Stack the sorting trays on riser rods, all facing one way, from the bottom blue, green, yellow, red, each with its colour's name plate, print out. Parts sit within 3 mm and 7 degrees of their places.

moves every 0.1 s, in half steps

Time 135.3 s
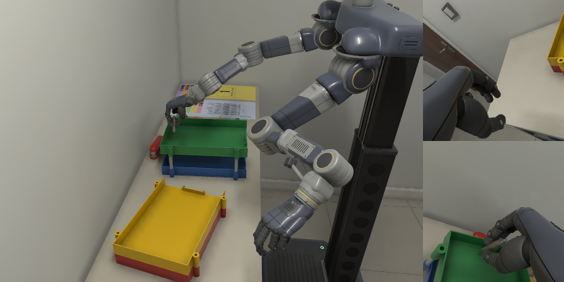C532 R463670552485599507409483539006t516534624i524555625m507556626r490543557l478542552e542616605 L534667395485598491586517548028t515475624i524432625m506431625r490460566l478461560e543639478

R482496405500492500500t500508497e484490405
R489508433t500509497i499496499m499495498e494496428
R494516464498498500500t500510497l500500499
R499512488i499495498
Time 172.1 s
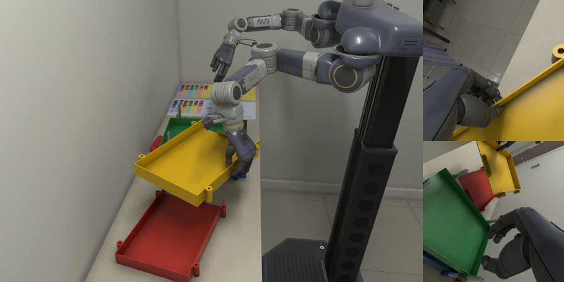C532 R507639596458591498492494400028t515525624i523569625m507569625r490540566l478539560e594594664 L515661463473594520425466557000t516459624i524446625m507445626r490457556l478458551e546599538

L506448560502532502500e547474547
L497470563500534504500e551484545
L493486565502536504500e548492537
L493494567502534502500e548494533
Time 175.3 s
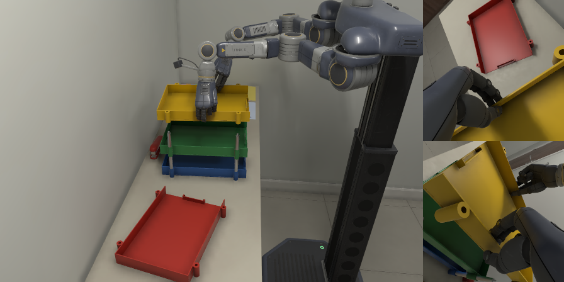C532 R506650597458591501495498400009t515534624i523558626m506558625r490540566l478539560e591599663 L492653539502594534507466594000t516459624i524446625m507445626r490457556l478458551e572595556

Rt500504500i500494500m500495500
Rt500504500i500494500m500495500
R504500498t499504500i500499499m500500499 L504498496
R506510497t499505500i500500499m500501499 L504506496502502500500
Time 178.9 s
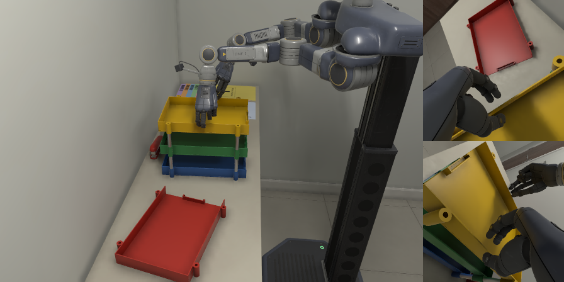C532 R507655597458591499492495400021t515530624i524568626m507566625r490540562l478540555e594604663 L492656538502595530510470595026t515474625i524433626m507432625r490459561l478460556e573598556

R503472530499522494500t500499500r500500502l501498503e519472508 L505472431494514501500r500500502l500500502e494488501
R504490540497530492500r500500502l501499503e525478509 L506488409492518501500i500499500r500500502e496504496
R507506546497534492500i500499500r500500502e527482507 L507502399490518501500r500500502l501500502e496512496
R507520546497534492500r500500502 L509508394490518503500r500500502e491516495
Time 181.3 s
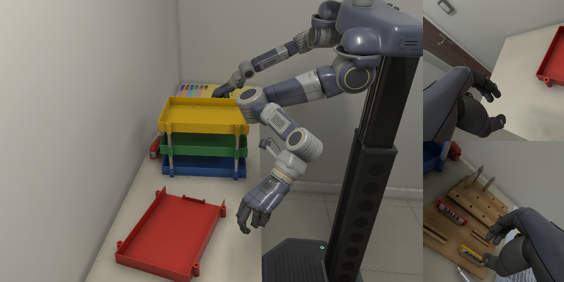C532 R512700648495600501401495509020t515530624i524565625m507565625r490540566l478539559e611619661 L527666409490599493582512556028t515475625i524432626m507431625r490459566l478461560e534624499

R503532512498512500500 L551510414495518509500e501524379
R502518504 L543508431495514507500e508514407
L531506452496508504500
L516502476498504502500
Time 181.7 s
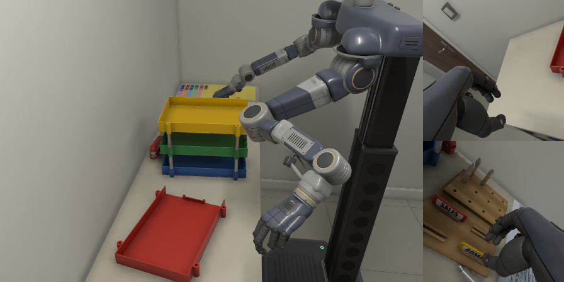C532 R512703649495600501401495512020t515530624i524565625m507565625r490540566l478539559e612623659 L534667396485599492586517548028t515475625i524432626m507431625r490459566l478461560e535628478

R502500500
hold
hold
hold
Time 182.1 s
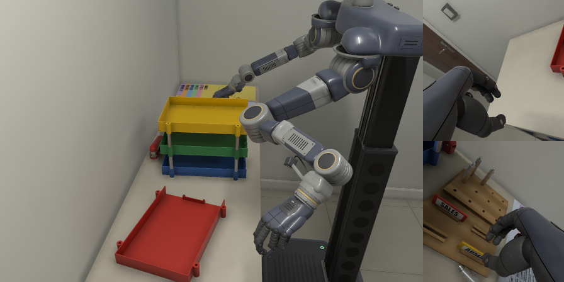C532 R512703649495600501401495512020t515530624i524565625m507565625r490540566l478539559e612623659 L534667396485598491586517547028t515475625i524432626m507431625r490459566l478461560e535628477

hold
hold
R502496498
hold
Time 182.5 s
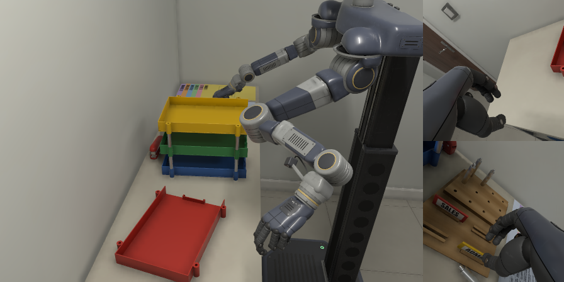C532 R512703649495600501401495512020t515530624i524565625m507565625r490540566l478539559e612623659 L534667396485598491586517548028t515475625i524432626m507431625r490459566l478461560e535628477

hold
hold
R502522500498500502500t500504500i500495500m500495500
R502542500498502502500
R502548498t500504500i500494500m500494500
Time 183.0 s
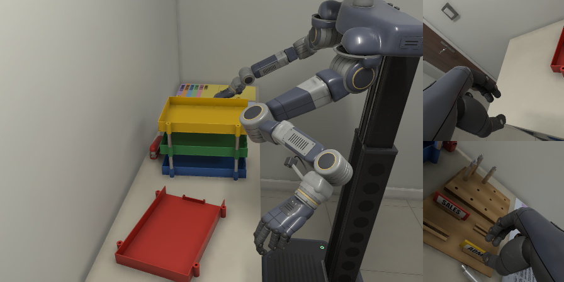C532 R512707649494600500401494513014t515532624i524561626m507561626r490540566l478539559e611626658 L534667396485598491586517548028t515475625i524432626m507431625r490459566l478461560e535628477

R502540498t500504500i500494500m500494500
R502524500t500504500i500494500m500494500
Rt500504500i500494500m500494500
Rt500504500i500494500m500495500
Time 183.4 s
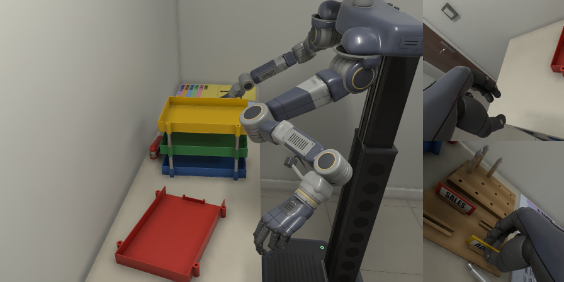C532 R512713649494600500401494513004t515536624i524555626m507555626r490540566l478539559e610629656 L534667396485598491586517548028t515475625i524432626m507431625r490459566l478461560e535628477

Rt500501500i499497500m500498500
Rt500505498i499497498m499498498
Rt501509496i498496497m499496497r500500497l501501498
R502500500t502513495m499496497
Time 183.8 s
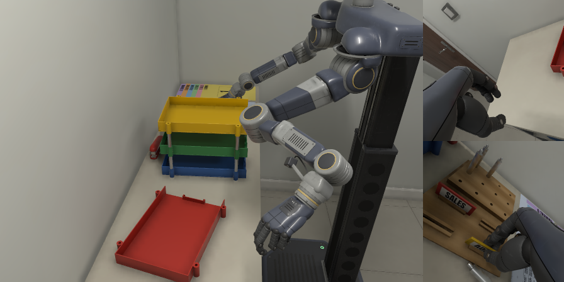C532 R512713649494600500401494513000t515536624i524552626m506552625r490540565l479539559e610629656 L534667396485598491586517548028t515475625i524432626m507431625r490459566l478461560e535628477

Ri499497497r500500497l501501497
Rt501512497i499494498m500495498r500500497
R502500500t501511497l500500498
Rt501510497r500500497l500500498
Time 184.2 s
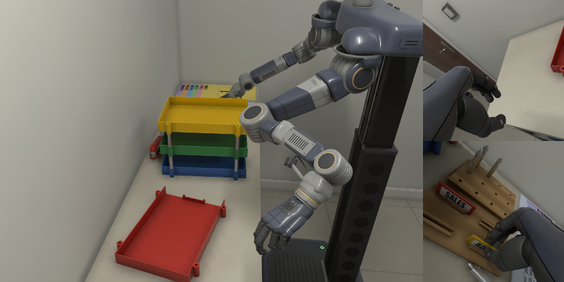C532 R512713649494600500401494513000t515538624i524553626m507553625r490540561l479540556e610629656 L534667396485598491586517548028t515475625i524432626m507431625r490459566l478461560e535628477

hold
Rr500501497l500501498
hold
R502492500r500501498l500501498
R502476500
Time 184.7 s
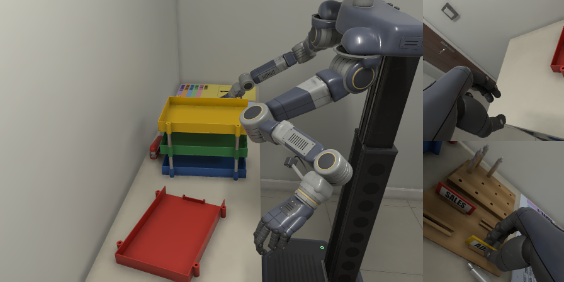C532 R512713649494600500401494513000t515538624i524552626m507553625r490541558l478541553e610629656 L534667396485598491586517548028t515475625i524432626m507431625r490459566l478461560e535628477

R501454494r500501498l500501498
R500432482e508472515
R499418470502500500500
R497412454504500500500
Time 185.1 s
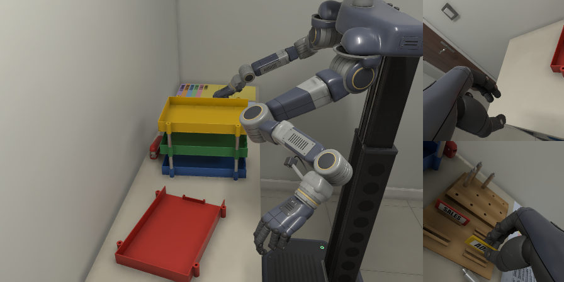C532 R511700646494600501401494513000t515538624i524552626m507553625r490542556l478542551e613624659 L534667396485598491586517548028t515475625i524432626m507431625r490459566l478461560e535628477

R496410444
R496408442504498500500e485474512
R498408442504498498500e475470513
R500410442504500498500e469470511
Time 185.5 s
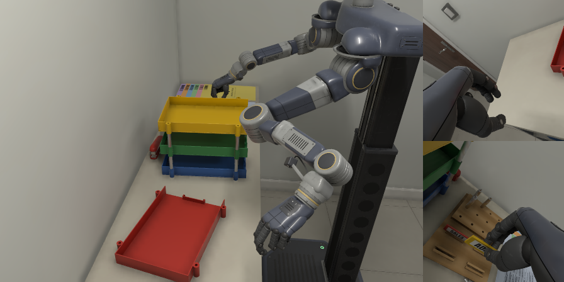C532 R510680633495600504401494512000t515538624i524552626m507553625r490542556l478542551e611620660 L534667396485598491586517548028t515475625i524432626m507431625r490459566l478461560e535628477

R502410443504500500500e463466510
R504408445504500500500e459460510
R506408443
R507412439504498500500
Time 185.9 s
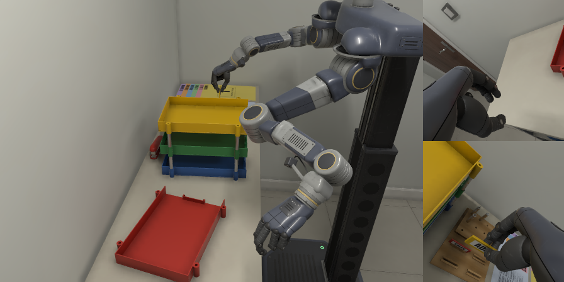C532 R510662623495600507401494512000t515538624i524552626m507553625r490542556l478542551e603612663 L534667396485598491586517548028t515475625i524432626m507431625r490459566l478461560e535628477

R512428428
R519450415504500500500e426474488
R526472405504500500500e417480481
R533488400504500500500e412492471
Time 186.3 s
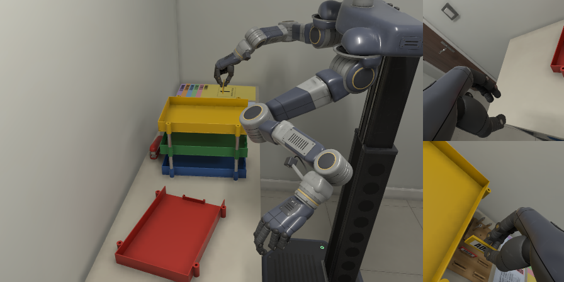C532 R514648603495599510401494512000t515538624i524552626m507553625r490542556l478542551e588606660 L534667396485598491586517548028t515475625i524432626m507431625r490459566l478461560e535628477

R542498401504500498500e409500461
R548500404504500498500e406502450
R554500408504500500500e405504436
R561500411504500500500e405502426
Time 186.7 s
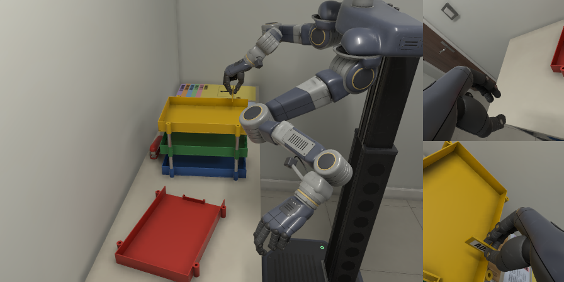C532 R522648585496599513401494511000t515538624i524552626m507553625r490542556l478542551e568607650 L534667396485598491586517548028t515475625i524432626m507431625r490459566l478461560e535628477

R563506415504498500500e407478418
R562516423504498498500e412456411
R550528444504500498500e432452425
R527536473e465472457
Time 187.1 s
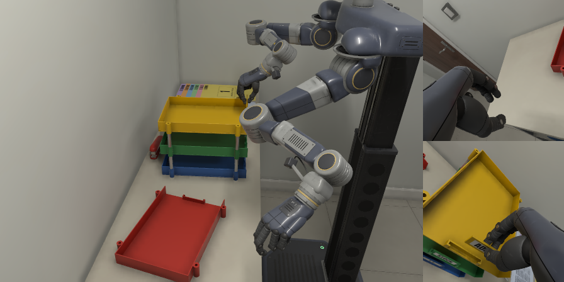C532 R536651566496599517401494510000t515538624i524552626m507553625r490542556l478542551e549600632 L534667395485599492586517548028t515475625i524432626m507431625r490459566l478461560e535628477

R509532493e490496485
R504516502
R502504504498500500500
R502498502
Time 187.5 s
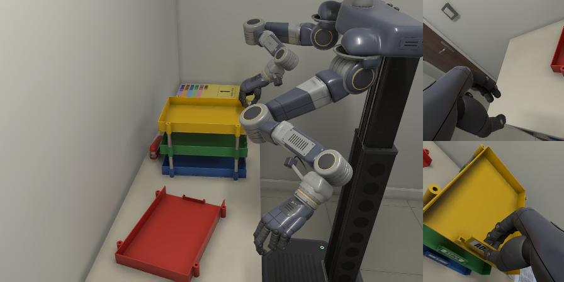C532 R537656565496599516401494511000t515538624i524552626m507553625r490542556l478542551e548599630 L534667396485598491586517548028t515475625i524432626m507431625r490459566l478461560e535628477

hold
hold
R502500500502500502500e495490492
R502502500504500504500e489480487
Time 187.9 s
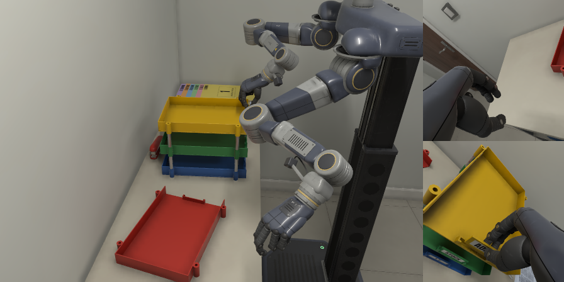C532 R537656565496599517401494511000t515538624i524552626m507553625r490542556l478542551e547598629 L534667395485598492586517548028t515475625i524432626m507431625r490459566l478461560e535628477

R502506502506500503500e488478479
R502506500506500503500e488482479
R502508500
R502510502
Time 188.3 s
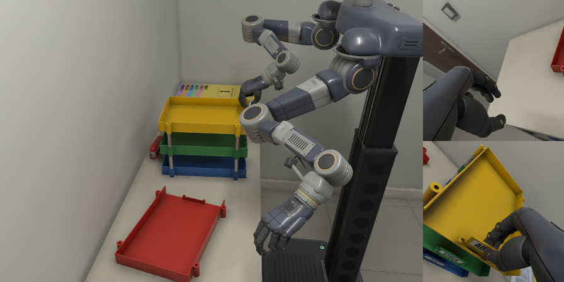C532 R537657565493598521401491510000t515538624i524552626m507553625r490542556l478542551e545595625 L534667395485599492586517548028t515475625i524432626m507431625r490459566l478461560e535628477

R502508504
R500506502
R498504502
R498500500
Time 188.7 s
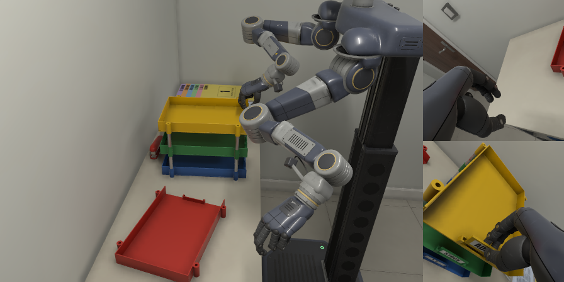C532 R537659565494598520401491511000t515538624i524552626m507553625r490542556l478542551e545596625 L534667396485598492586517548028t515475625i524432626m507431625r490459566l478461560e535628477

R498498498
R500498496
R499500494500498502500
R499500494498496502500
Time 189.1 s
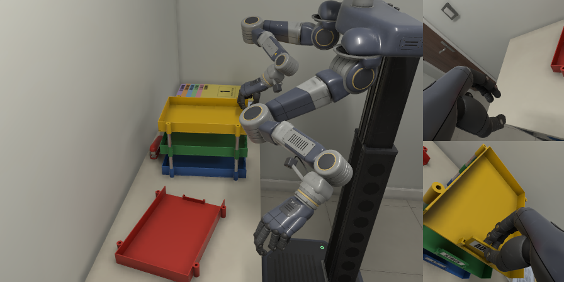C532 R536659564493598521401491510000t515538624i524552626m507553625r490542556l478542551e545596624 L534667395485598492586517548028t515475625i524432626m507431625r490459566l478461560e535628477

R500502498492494501500
R500502504486494501500
R503504508484496502500
R503506508484498502500
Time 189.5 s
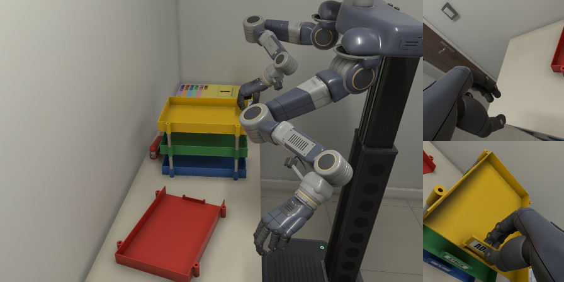C532 R535660564492599512401491507000t515538624i524552626m507553625r490542556l478542551e548596630 L534667395485598492586517548028t515475625i524432626m507431625r490459566l478461560e535628477

R503504506486498501500e521496530
R502504504490500501500
R502508504
R504512502498502500500
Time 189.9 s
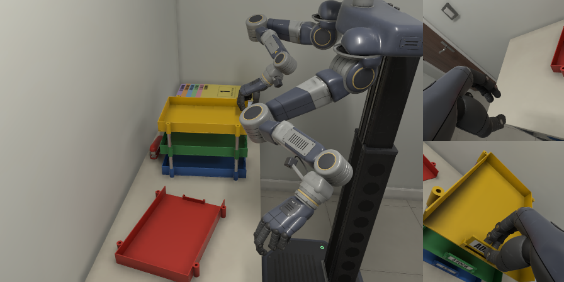C532 R535661564491599505401491507000t515538624i524552626m507553625r490542556l478542551e551597635 L534667396485598492586517548028t515475625i524432626m507431625r490459566l478461560e535628477

R506510501
R508508501500502500500
R506504501
hold
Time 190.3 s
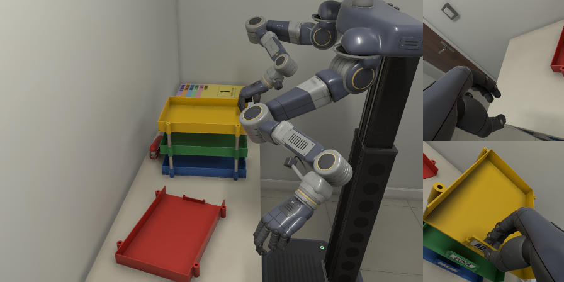C532 R536663564491599505401491509000t515538624i524552626m507553625r490542556l478542551e551598634 L534667396485599492586517548028t515475625i524432626m507431625r490459566l478461560e535628477

hold
hold
R502500502
hold
R504500504
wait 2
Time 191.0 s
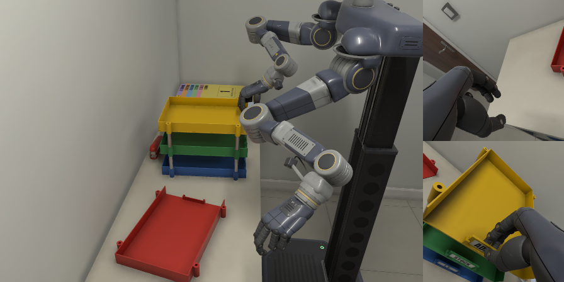C532 R536663565491599505401491509000t515538624i524552626m507553625r490542556l478542551e551598635 L534667395485598492586517548028t515475625i524432626m507431625r490459566l478461560e535628477

R502500502
Rt501508497i499495498m499496498r500501500
Rt500503499i500498499m500499499
Rt500499500i500501500m500501500r500499500
Rt500498500i500502500m500502500r500499500
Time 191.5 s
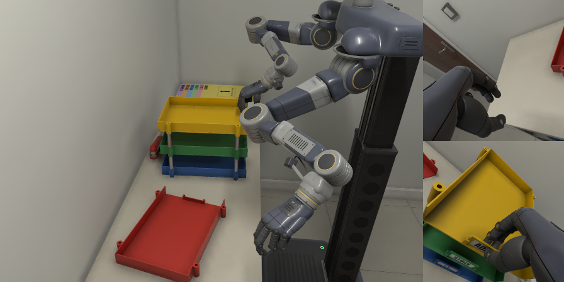C532 R536663565491599505401491509002t515537624i525554626m507554626r490542556l478542551e551598635 L534667396485598492586517548028t515475625i524432626m507431625r490459566l478461560e535628477

Rt500497500i500503500m500503500
Rt500496500i500504500m500504500
Rt500490500i499512500m500512500r500500503l500498504
Rt500493500m500510500r500499503l500499503
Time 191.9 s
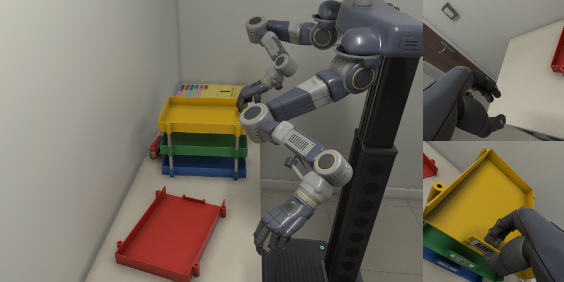C532 R536663565491599505401491509017t515530624i524562626m507562625r491541558l478541553e551598635 L534667396485598492586517548028t515475625i524432626m507431625r490459566l478461560e535628477

Rr500499507l501498506
Rl500500503
Rl500500503
Rr500500502l500500502
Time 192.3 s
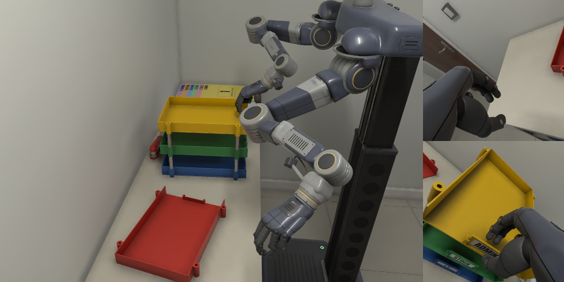C532 R536663565491599505401491509024t515527624i523567626m507566625r491541564l478540557e551598635 L534667396485598492586517548028t515475625i524432626m507431625r490459566l478461560e535628477

R504496502r500500502
R504480502
R500462504r500500502l501500501
R484458518
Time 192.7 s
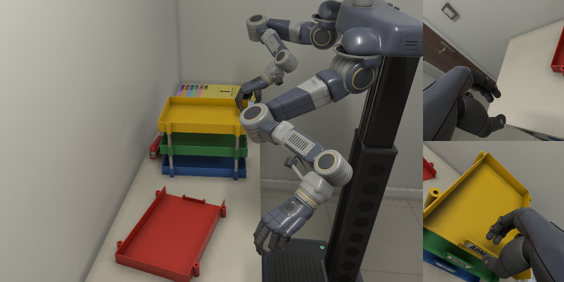C532 R536658565491599505401491509024t515527624i523567626m507566625r491540566l479540559e552597636 L534667395485598492586517548028t515475625i524432626m507431625r490459566l478461560e535628477

R467464534e537460546 Le500500500
R447478554500500502500l500499501e555460560
R433492568498500504500e570470567
R428498574e570480557
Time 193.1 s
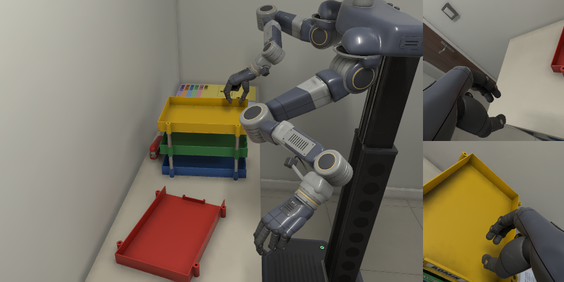C532 R523654577490599504401489509024t515527624i523567626m507566625r491540566l479539560e563589648 L534667396485598492586517548028t515475625i524432626m507431625r490459566l478461560e535628477

R428498574498500504500e563482545
R427498572e554484536
R429500570500500504500e543492528
R429498570500500504500e532492519
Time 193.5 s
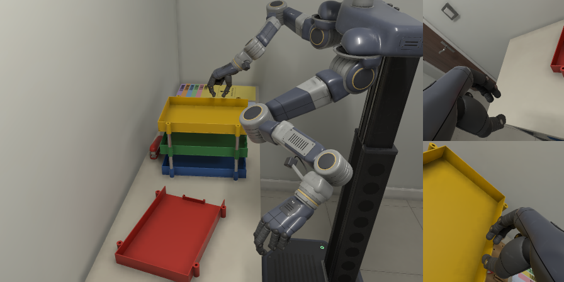C532 R508654591488599504401488509024t515527624i523567626m507566625r491540566l479539560e575586656 L534667396485598491586517548028t515475625i524432626m507431625r490459566l478461560e535628477

R427500570498500504500e521492510
R427504572498500504500
R429512570498500504500
R433526568498500504500e496516500
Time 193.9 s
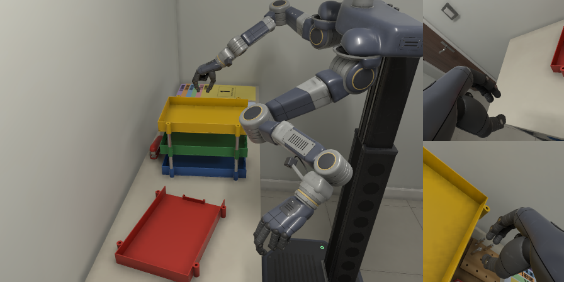C532 R490656608486599503401485509024t515527624i523567626m507566625r491540566l479539560e578585658 L534667396485598491586517548028t515475625i524432626m507431625r490459566l478461560e535628477

R436540563500500504500e490524497
R440552559500500504500e481536492
R442558557498500504500e479540490
R444560556498500504500e474538485
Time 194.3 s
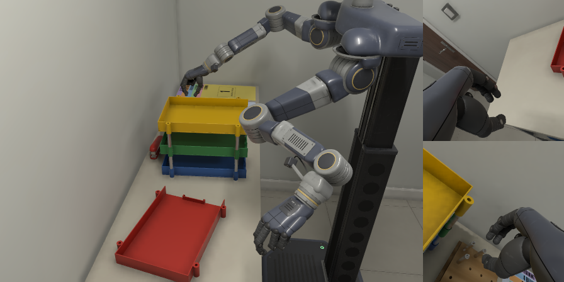C532 R476668622483599502402483509024t515527624i523567626m507566625r491540566l479539560e575591656 L534667396485598491586517548028t515475625i524432626m507431625r490459566l478461560e535628477

R443562554500500504500e468542479
R447566550500500504500e463542474
R451572548500500504500e460542468
R454576543498500504500e451542459
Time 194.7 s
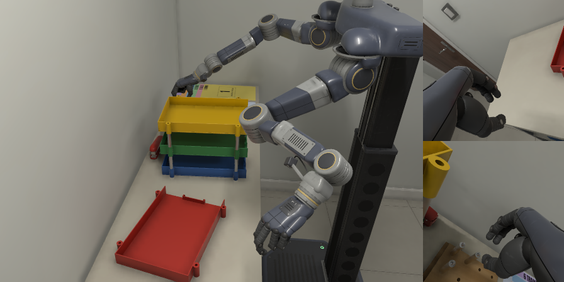C532 R465680632481598502402481508024t515527624i523567626m507566625r491540566l479539560e568600651 L534667396485598491586517548028t515475625i524432626m507431625r490459566l478461560e535628477

R462576536498500504500e457548456
R476562523e472556465
R491546509e487552475
R500526502e497532486
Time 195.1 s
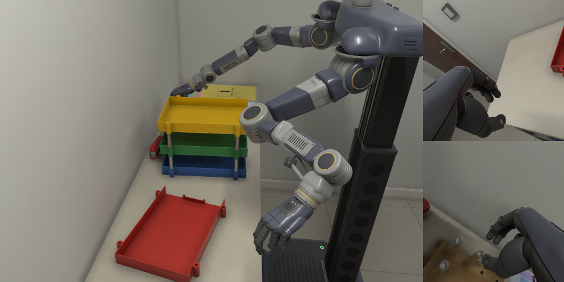C532 R459695638480598502402480509024t515527624i523567626m507566625r491540566l479539560e562610644 L534667396485598491586517548028t515475625i524432626m507431625r490459566l478461560e535628477

Re495514492
hold
hold
hold
hold
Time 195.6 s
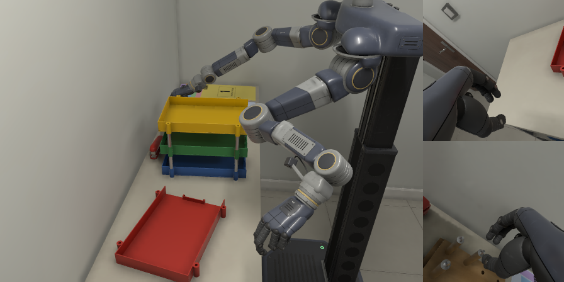C532 R459695638480598502402480509024t515527624i523567626m507566625r491540566l479539560e562611644 L534667396485598491586517548028t515475625i524432626m507431625r490459566l478461560e535628477

R504498496
R505498493
hold
hold
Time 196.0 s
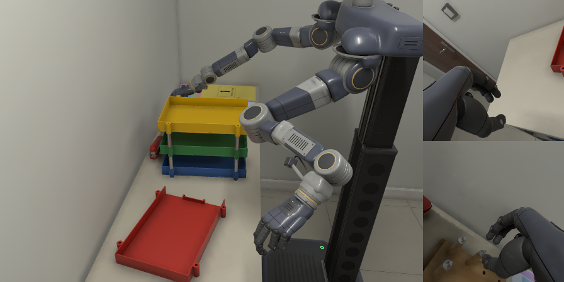C532 R459695637480598502402480508024t515527624i523567626m507566625r491540566l479539560e562611644 L534667396485598491586517548028t515475625i524432626m507431625r490459566l478461560e535628477

hold
R504514500
R504532500t500503501i500495500m500495500
R504544498t500504501i500494500
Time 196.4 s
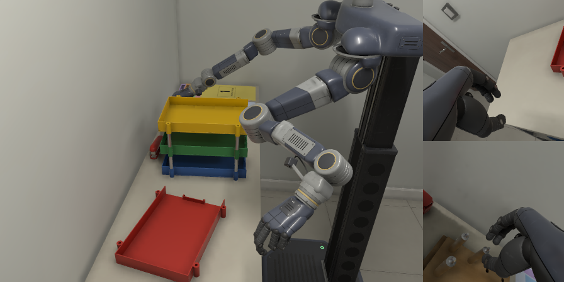C532 R459700638480598502402480509020t515529625i524564626m507564626r491540566l479539560e562614642 L534667396485598491586517548028t515475625i524432626m507431625r490459566l478461560e535628477

R504550498t500505500i500493500m500494500
R504544500t500506500i500493500m500494500
R504534500t500506500i500493500m500494500
R504518500502500502500t500505500i500493500m500494500
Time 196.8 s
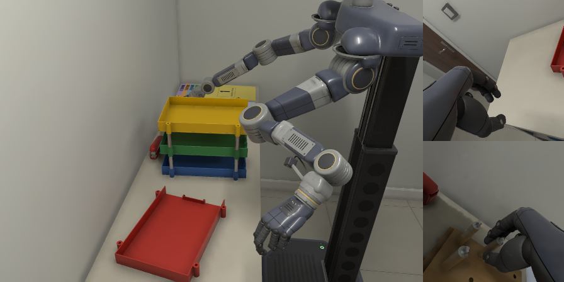C532 R459709638480598502402480509008t515534625i524557626m507557626r491540566l479539560e562624637 L534667396485598491586517548028t515475625i524432626m507431625r490459566l478461560e535628477

Rt500503499i500497499m499499499
Rt501507497i499496497m499498498r499500499l500500499
Rt501512496i498495497m499496497r499500497l501500497
Ri498494498
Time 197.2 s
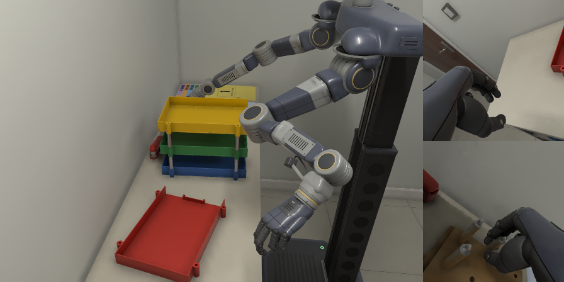C532 R459710638479598502403479508006t514535624i524556626m506556625r490540565l479539558e562625637 L534667396485598491586517548028t515475625i524432626m507431625r490459566l478461560e535628477

Rr500500497l501501497
R504494498t502510497i499493498r500500497l501500497
R504482498e491476507
R502464500r500500497l500500498e490456517
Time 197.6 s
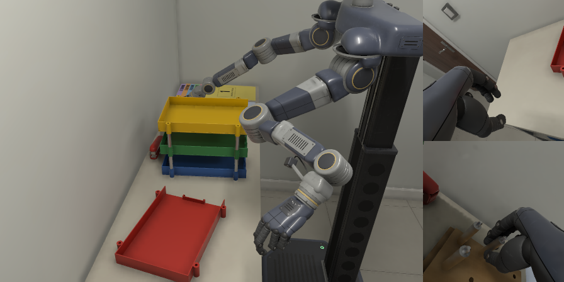C532 R459707637479598502403479508006t515535624i524556626m506556625r490540561l479539555e561622637 L534667396485598491586517548028t515475625i524432626m507431625r490459566l478461560e535628477

R502440498500494500500e499448528
R505422491500486500500r500501497l500500498
R506406485500480498500
R506398479500474498500r500501498l500501498
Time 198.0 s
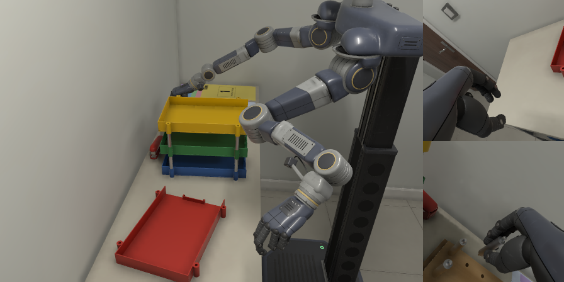C532 R459690635480598500402480497005t515535624i524556626m506556625r490541558l479539553e564612645 L534667396485598491586517548028t515475625i524432626m507431625r490459566l478461560e535628477

R504398465498472500500e519472526
R503404453498472500500m500497499r500501498e510468517
R502408447500472498500e505472510 L502500500
R502412445500472498500i498493497r500501499l500501499e498474504
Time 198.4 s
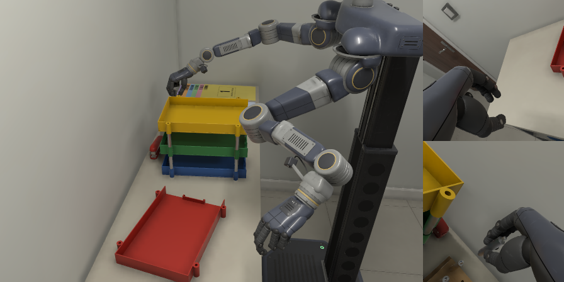C532 R459669626481598496405480476005t515535624i524556626m506556625r490542557l478540552e567604650 L534667396485598491586517548028t515475625i524432626m507431625r490459566l478461560e535628477

R502412443500472500500e490472499
R504412441500470500500e487472495
R504414439500470498500e483472490
R503422435500472498500
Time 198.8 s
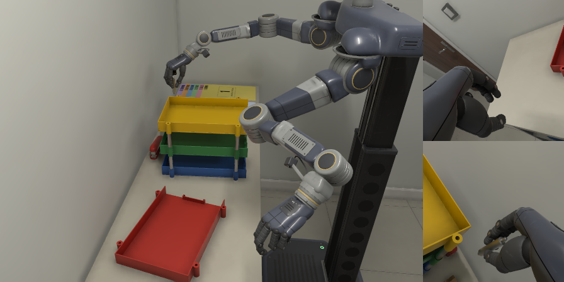C532 R459651612483598492412481456005t515535624i524556626m506556625r490542556l478541551e566597650 L534667396485598491586517548028t515475625i524432626m507431625r490459566l478461560e535628477

R504446421500472498500
R504474405500470500500e465498470
R501490397500472500500e460504462
R503494397500472500500e461506460
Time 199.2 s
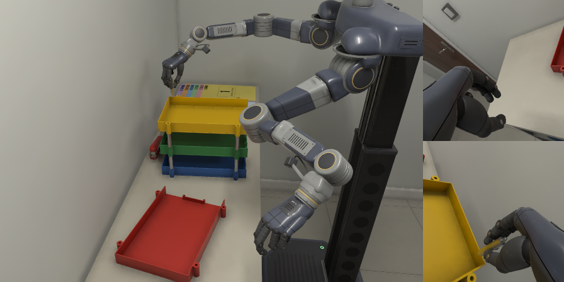C532 R460645592485598489424482438005t515535624i524556626m506556625r490542556l478541551e559596644 L534667396485598491586517548028t515475625i524432626m507431625r490459566l478461560e535628477

R503496397500472498500e461506454
R503496397500472498500e456506446
R503496397500472500500e458510442
R505494399500472500500e461508440
